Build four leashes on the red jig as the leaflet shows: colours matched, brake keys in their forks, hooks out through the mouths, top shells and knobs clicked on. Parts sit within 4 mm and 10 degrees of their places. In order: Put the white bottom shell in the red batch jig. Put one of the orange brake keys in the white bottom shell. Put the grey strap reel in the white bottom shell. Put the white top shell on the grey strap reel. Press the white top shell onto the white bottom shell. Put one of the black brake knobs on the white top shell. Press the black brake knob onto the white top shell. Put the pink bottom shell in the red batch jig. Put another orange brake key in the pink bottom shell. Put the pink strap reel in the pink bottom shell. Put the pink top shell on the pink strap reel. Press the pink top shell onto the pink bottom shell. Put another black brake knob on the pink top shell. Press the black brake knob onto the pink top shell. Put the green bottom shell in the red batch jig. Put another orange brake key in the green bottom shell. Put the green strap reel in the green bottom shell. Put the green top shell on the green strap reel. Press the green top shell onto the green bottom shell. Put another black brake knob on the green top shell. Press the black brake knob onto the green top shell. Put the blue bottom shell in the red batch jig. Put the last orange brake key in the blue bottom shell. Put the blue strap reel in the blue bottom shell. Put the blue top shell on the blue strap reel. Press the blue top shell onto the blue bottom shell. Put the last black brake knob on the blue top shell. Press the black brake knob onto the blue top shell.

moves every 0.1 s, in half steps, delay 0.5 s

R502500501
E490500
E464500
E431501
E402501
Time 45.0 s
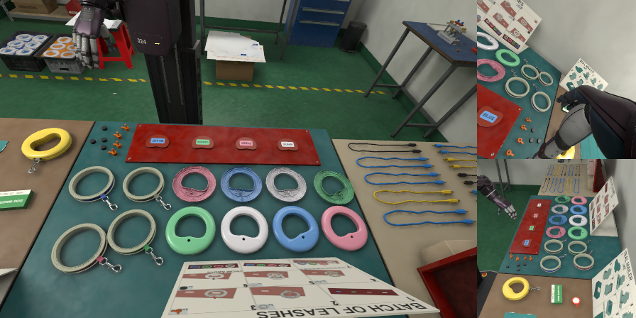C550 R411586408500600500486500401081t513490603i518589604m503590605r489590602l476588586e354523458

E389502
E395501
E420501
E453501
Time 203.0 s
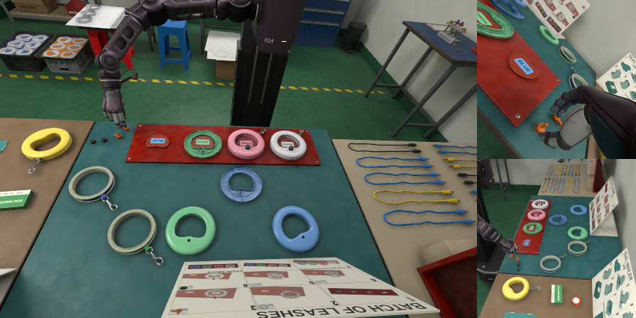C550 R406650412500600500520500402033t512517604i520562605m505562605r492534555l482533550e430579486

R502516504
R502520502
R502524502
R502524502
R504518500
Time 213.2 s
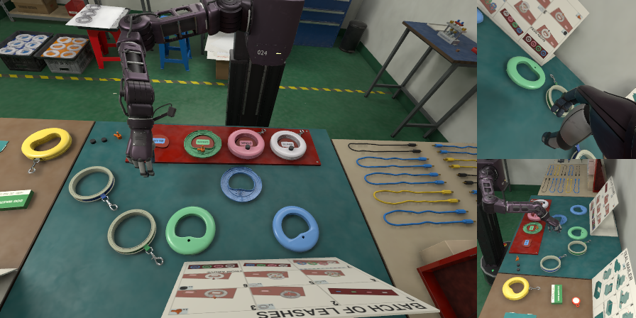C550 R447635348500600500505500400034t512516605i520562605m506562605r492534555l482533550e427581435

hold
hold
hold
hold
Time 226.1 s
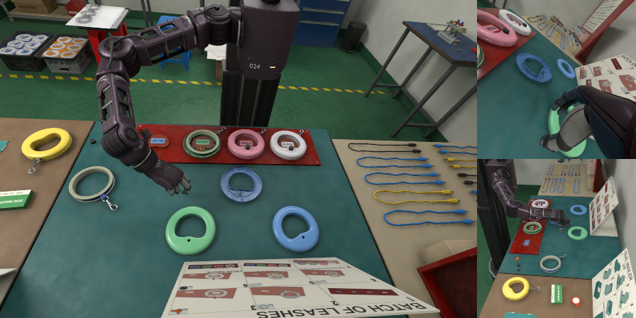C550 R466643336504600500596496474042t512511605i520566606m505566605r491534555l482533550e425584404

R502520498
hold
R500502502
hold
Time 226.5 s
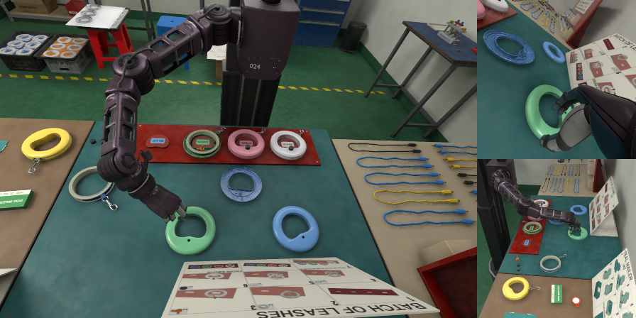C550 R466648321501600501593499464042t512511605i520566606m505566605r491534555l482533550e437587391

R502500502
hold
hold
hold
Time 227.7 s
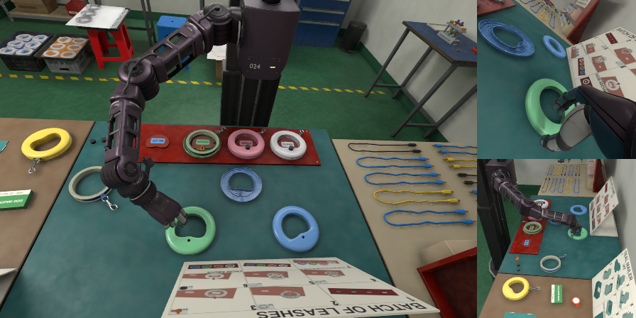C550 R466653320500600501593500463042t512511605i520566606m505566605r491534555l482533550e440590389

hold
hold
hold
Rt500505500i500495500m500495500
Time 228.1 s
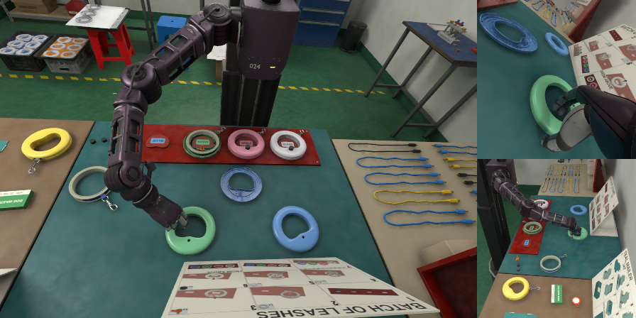C550 R466658320500600501593500463042t512511605i520566606m505566605r491534555l482533550e442593389

hold
Rt500505500i500494500
Rt500505500i500494500m500495500
Rt500505500i500494500
Rt500505500i500494500m500496501
Rt500505500i500494500m500495501
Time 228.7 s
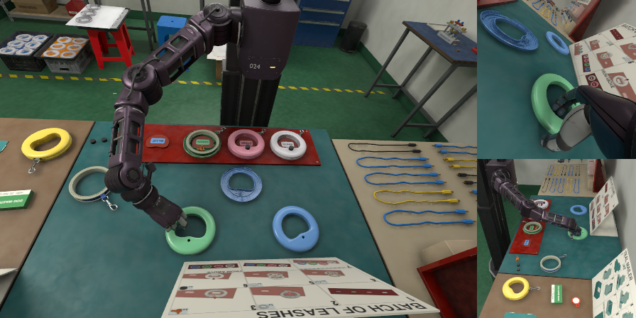C550 R466658320500600501593500463041t513512605i520566606m505566605r491534555l482533550e442593389

Rt500501500i500498500m500495500
Rt500502499i500497499m500499499
R502500502t500507498i500496498m500498498
Rt501513497i500494498m500496498r500500498l501500498
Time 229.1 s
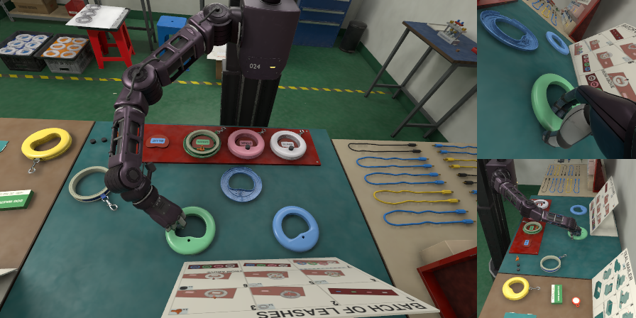C550 R466658320500600501593500463028t513518605i520558606m505559605r491534555l482533550e442593389

Rt501514497
R502488502i499494499m500495499r500500497
R502472502t501512497l501500498
R503450506498500500500i499493498m500494498r500500498e475466512
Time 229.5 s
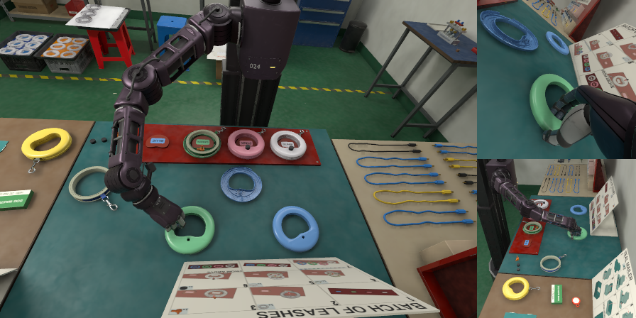C550 R466658320500600501593500463024t512519605i520555606m505556606r491534555l482533550e442593389

R505428512r500500498l500500498
R515416529500496500500
R527416554500490500500r500500498l500500498
R537436579500484500500
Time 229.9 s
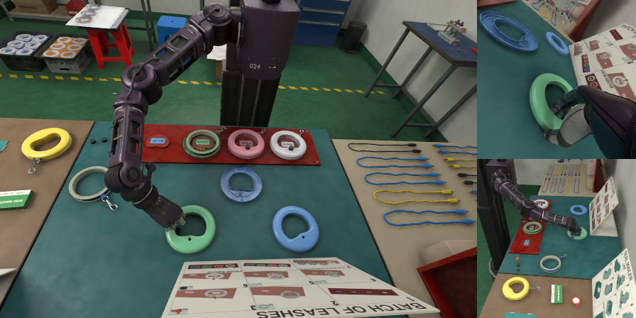C550 R466657320500600501593500463022t512521604i520555606m505557606r491534553l482533548e442593389

R544460597500480500500t502512498r500500498l500501498
R549482604500480500500e458482554
R551494604500480498500e464486551
R551498604500478498500t502512497r500501499l500501499e472492545
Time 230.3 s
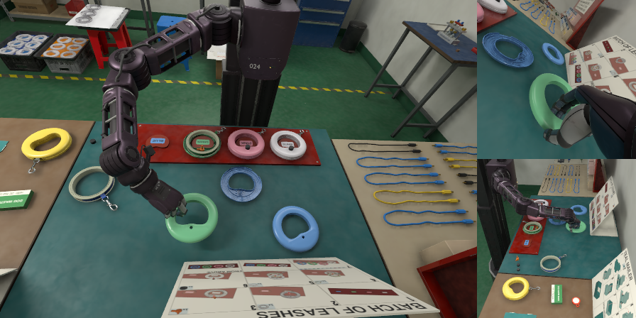C550 R468642324500600500594500465022t512521604i520554605m506557605r492534551l482533546e435585392

R551500606500478500500
R549500606500478500500
R549502602500480498500
R544502593500482498500r500501499l500501500
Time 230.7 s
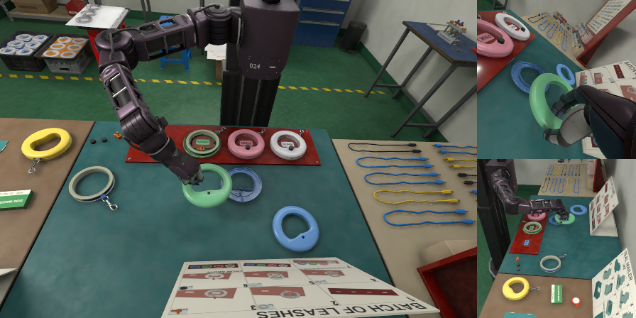C550 R477635344499600498598500478022t513521605i520554605m506557605r492534549l482534544e425579404

R537500577500484500500
R529500560502488500500
R522500542502492500500
R514500525500494500500
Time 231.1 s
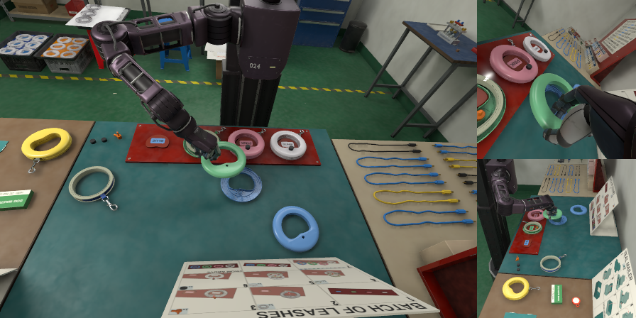C550 R487635366499600497600500493022t513521605i520555605m506557605r492534548l482535543e420578412

hold
hold
R502500500502500498500
hold
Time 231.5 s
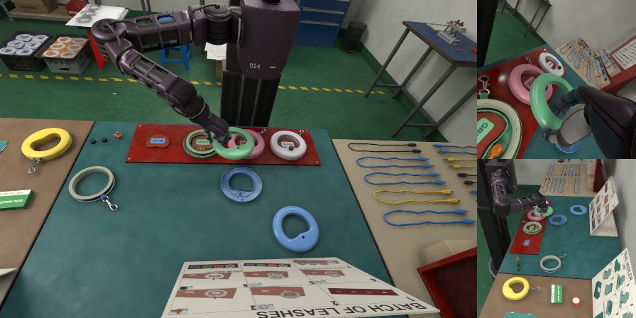C550 R494635381500600497600500503022t513521605i520555605m506557605r492535547l482535543e418578416

R502498500500500500500
B500500496
B500500484
B499499467
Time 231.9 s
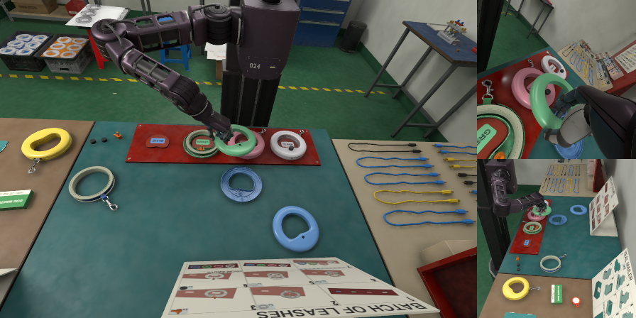C550 R495635383500600497600500505022t513521605i520555605m506557605r492535547l482535543e418578416

R500500502 B498498452
B498498441
B499498436
B499498436
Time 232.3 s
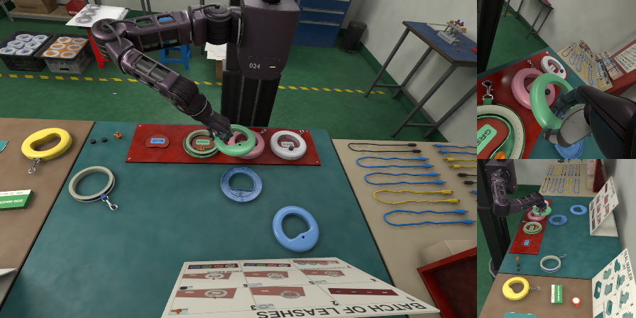C550 R494635384500600497600500504022t513521605i520555605m506557605r492535547l482535543e418578417

B498499441
B498499451
B499499464
B500499482
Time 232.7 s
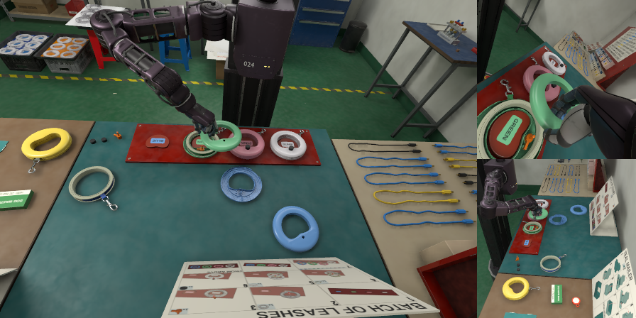C550 R481635391500600497599500489022t513521605i520555605m506557605r492535547l482535543e411578433

hold
hold
hold
hold
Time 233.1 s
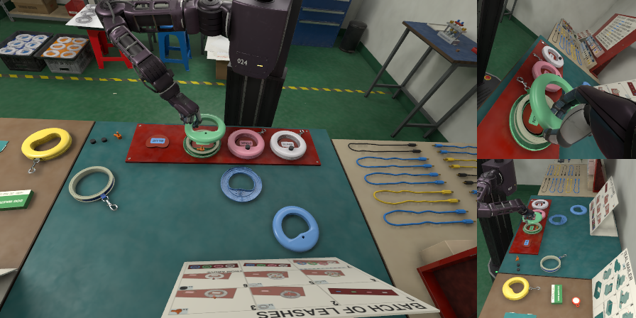C550 R468635400499600497596500472022t513521605i520555605m506557605r492535547l482535543e406578455

R503502501
R502514499
R499528498
R500542500t503512498m499494498r500501499
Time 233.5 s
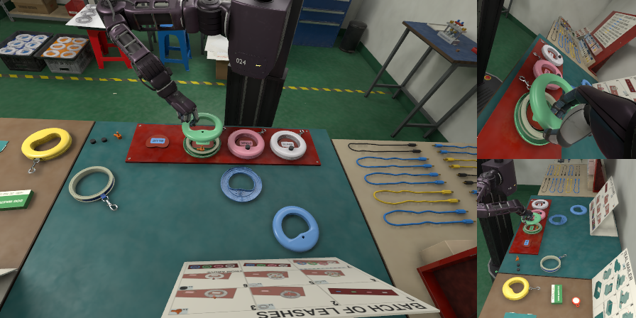C550 R467635401499600497596500471022t513521605i520555605m506557605r492535547l482535543e406578459

R503548501
R503542501
R502528499
R502514499
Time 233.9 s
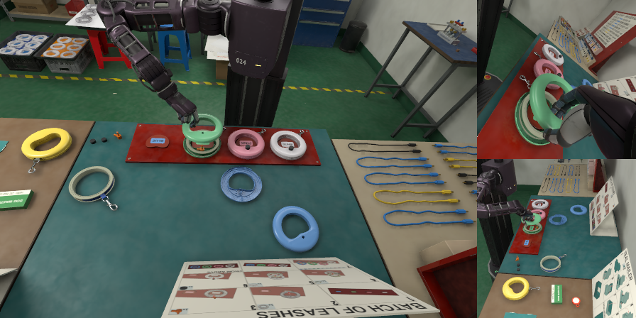C550 R467637401499600497596500471022t513521605i520555605m506557605r492535547l482535543e406579459

R503504501t500512496m500495498
hold
hold
R502504499501498502500
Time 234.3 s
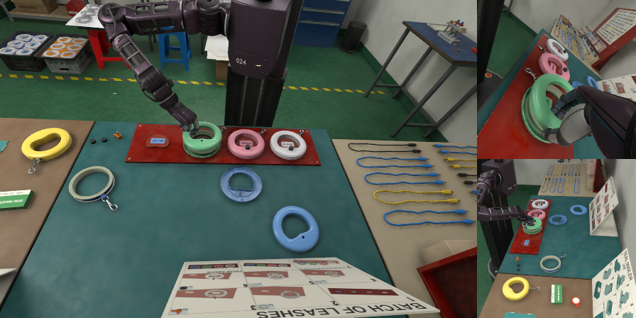C550 R467646401500600497596500471022t515520605i520555605m505556605r492536547l482535543e406582457

R501508497500496504500
R501510497
R500510500
R501512502
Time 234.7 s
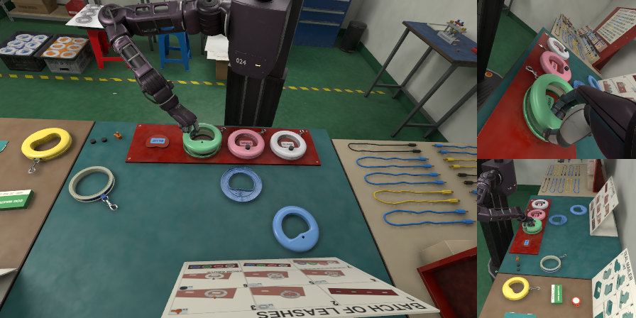C550 R467647401499600497596500471022t514521604i520555605m505556605r492536547l482535543e406583457

R502514499
R502512499
R503508501
R503506501
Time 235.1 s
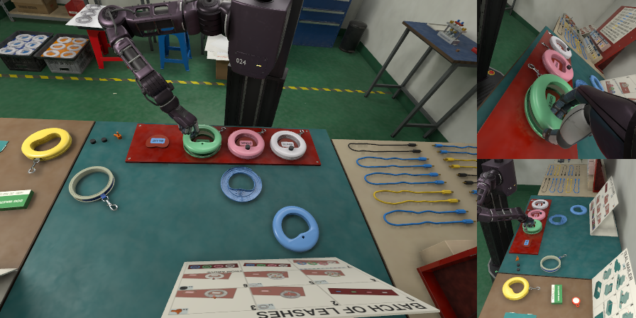C550 R466649401498600497596501473022t514521604i520555605m505556605r492536547l482535543e407583456

R502504499
R502502499
hold
hold
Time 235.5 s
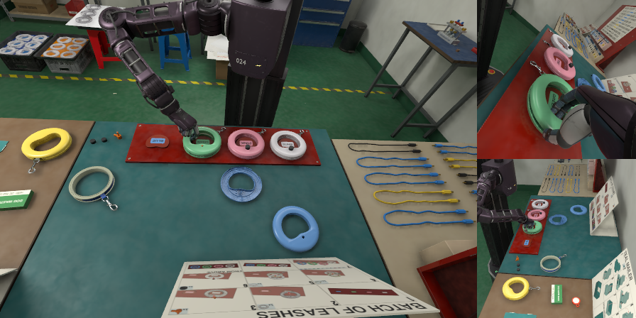C550 R466652401498600497596501472022t514521604i520555605m505556605r492536547l482535543e407585455

Rt500509499i499495499m500496499
Rt500503500i500498500m500499500
Rt500499500i500501500m500501500
Rt500497500i500503500m500503500
Rt500495500i500505500m500505500
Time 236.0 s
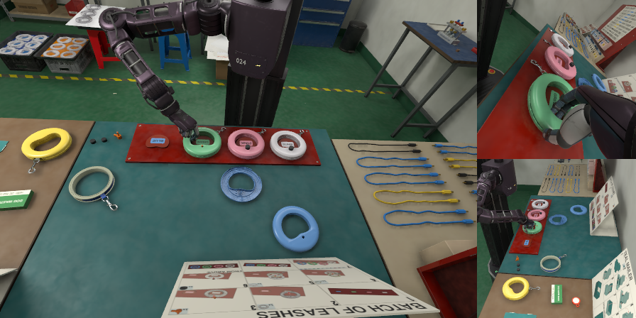C550 R466652401498600497596501472023t513520604i520555605m505556605r492536547l482535543e407585455

Rt500483499i500520499m500517499r500499503l501498502
Rt500474499i500528499m500527499l500499502
Rt500475498i499526499m500527499r500498506l500499504
Rm500518500r500499503l500499502
Rt499494499i500507499l501498503
Rr500500502l501499503
Rl500500503
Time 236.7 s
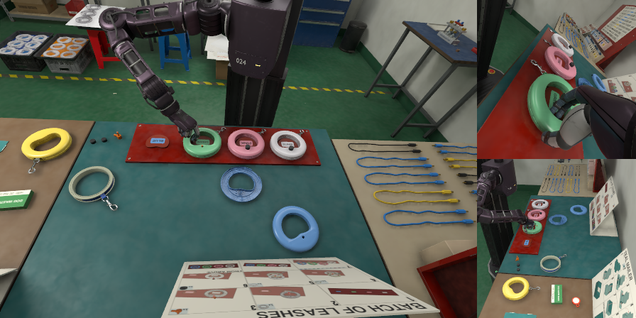C550 R466652401498600497596501472036t513514605i520562606m506563606r492536547l482535543e407585455

hold
Rr500500502
hold
hold
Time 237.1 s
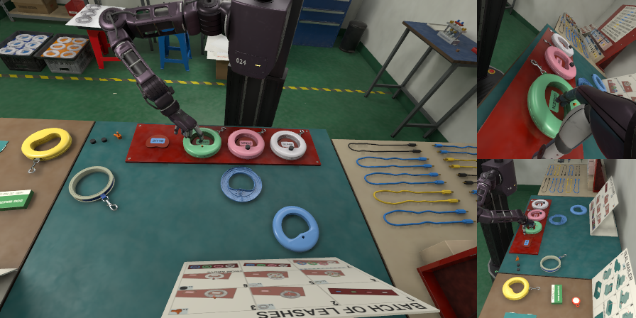C550 R466652401498600497596501472081t513490603i520588605m506590605r492534552l482533547e407585455

R503496501
R503486501
R504478500
R514478496502500499500
R523486493503500496500
R531494490502500495500
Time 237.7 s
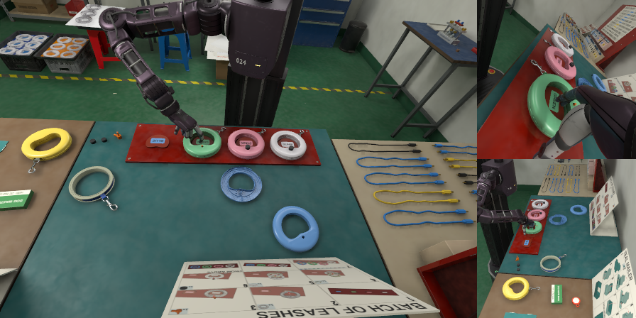C550 R466652401498600497596501472081t512490603i520589604m506590605r492534555l482533550e407585455

R535498490502500495500
R535500490502500495500
R535500490502500495500
R532500492500500496500e506502475
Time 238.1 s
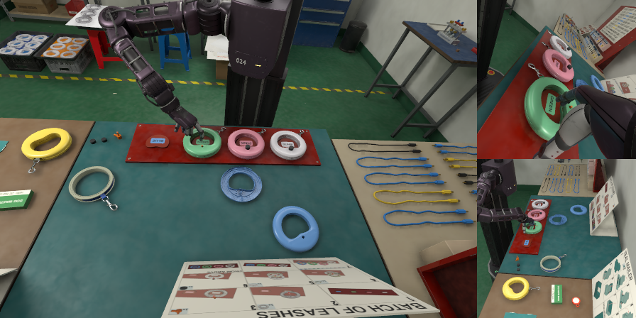C550 R467649401498600497596501472081t512490603i520589604m506590605r492534555l482533550e407584455

R528502494500500496500
R518508496
R506518499
R502520499
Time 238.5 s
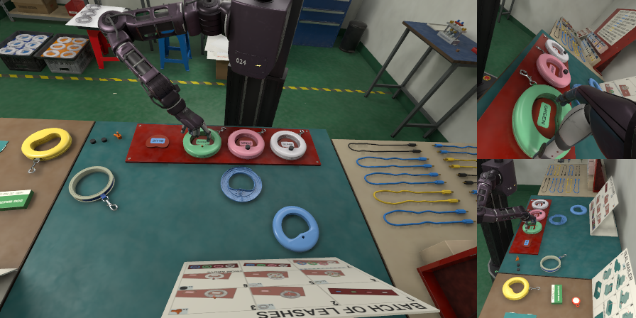C550 R475648398502600499596498472081t512490603i520589604m506590605r492534555l482533550e408586448

R501520502
R500524500
R498528501t501502501
hold
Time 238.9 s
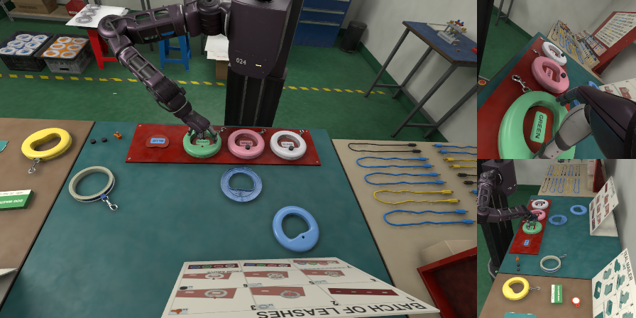C550 R480649397505600499596495472081t512490603i520589604m506590605r492534555l482533550e409587445

Rt501504502m499501501
R496520502m499501501
R496512502t501505502
R498500501m499501501
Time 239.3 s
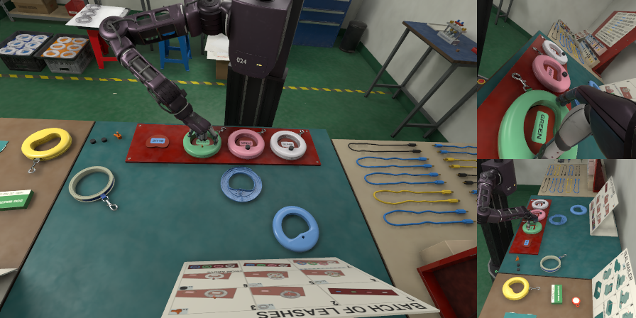C550 R480650397504600498596495472081t512487602i520589604m506589605r492534555l482533550e409588444

R500486500
R502474499t502503501
R503470501t501500500m501499500
R503478501t500498500
R503486501
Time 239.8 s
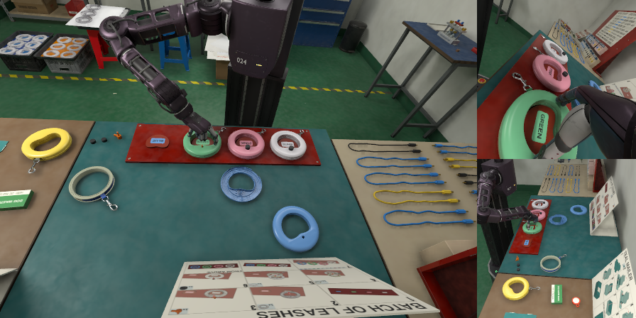C550 R480650397504600499596496472081t512488603i520589604m505590605r492534555l482533550e409588445

R502492499
hold
hold
hold
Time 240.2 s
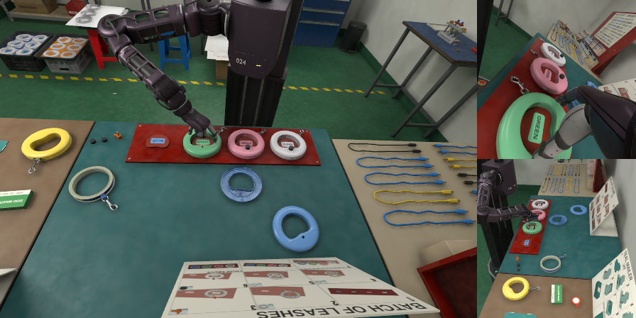C550 R479646397505600499596495472081t514492604i520589604m505590606r492534555l482533550e409586446

hold
Rt500499500
R500502500
hold
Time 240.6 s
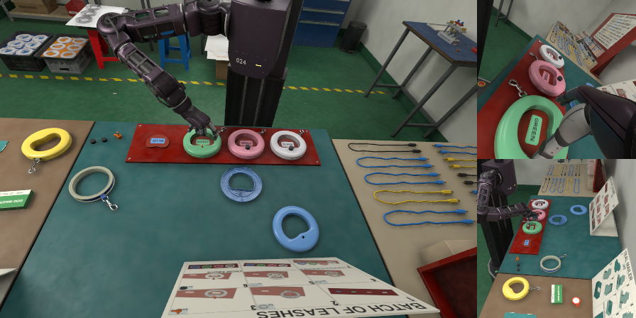C550 R480644397505600499596495472081t513490603i520589604m506590606r492534555l482533550e409585446

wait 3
R487496500500504500500t500512502i500488501m500488500
R467492500500508500500
R443492500500512500500t500511501i500488500m500489500
R425496500501518502500t500510499i500491499m500489499
R408498501501522502500t499508500i500489500m500488500
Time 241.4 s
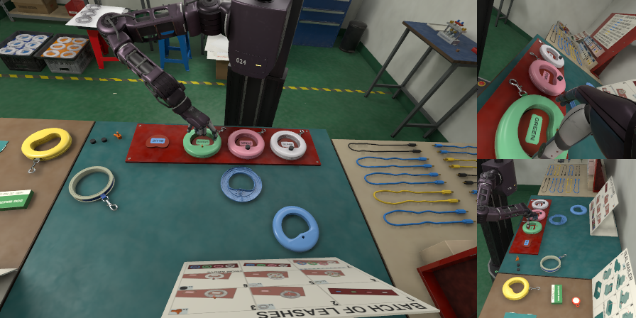C550 R479644397505600499596495472081t513489603i520589604m506590606r492534555l482533550e408585446

R396500500501524502500t499510500i500488500m500488500
R392500500501524502500t500510500i500495500m500495500
R391500498502526504500i500496500m500495500
R391500498502526504500t501502500i500498500
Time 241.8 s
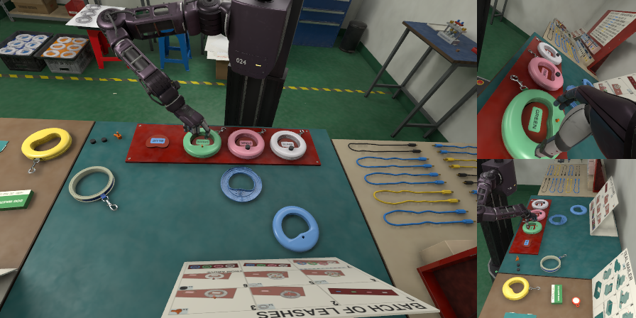C550 R472643397505600499594495467064t513500605i520576606m506578606r492534555l482533550e407583452

R392500500501526502500t500502500
R390500501499526503500t500503500i500498500m500498500
R389500499502526504500t499500500i500499500m500499500
R391500498502526504500t500501500i500501500
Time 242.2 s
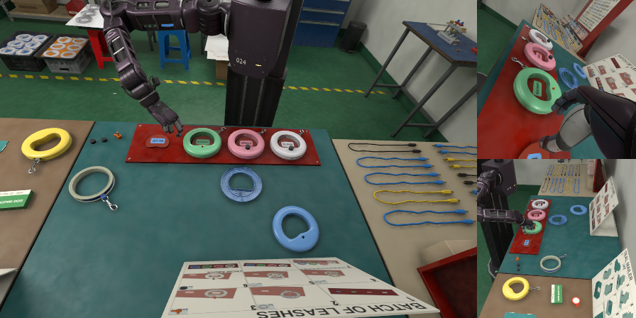C550 R447643397504600499586496450040t512513605i520564605m506566605r492534555l482533550e406579467

R393502497502526504500i500501500
R395508498502524504500
R402516499501522502500
R425528500501518502500e496506473
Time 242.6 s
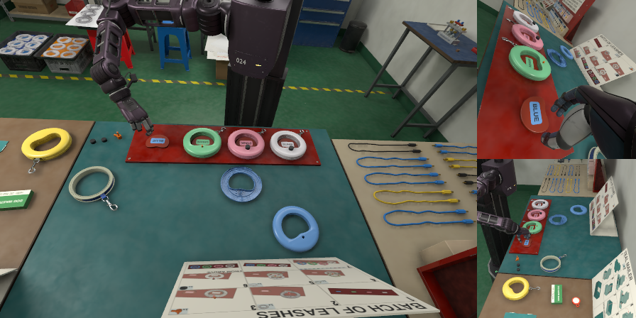C550 R426643397503600499576497436035t513515605i520562605m506563605r492534555l482533550e406578472

R448536498501512502500e500510471
R472534497502508504500
R491530500
R500516500
